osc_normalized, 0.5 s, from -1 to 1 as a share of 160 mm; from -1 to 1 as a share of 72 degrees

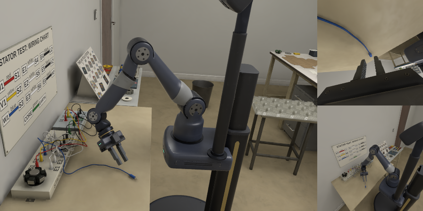R 361 214 56, -55 44 -71, -62 -78 0, 25. Base. Camera 274 1225 794, -4 -91 -42, -100 2 7

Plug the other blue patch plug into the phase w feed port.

[-0.158, 0.132, -0.104, -0.001, 0.001, -0.006, 0.54, 0.000, 0.000, 0.000]
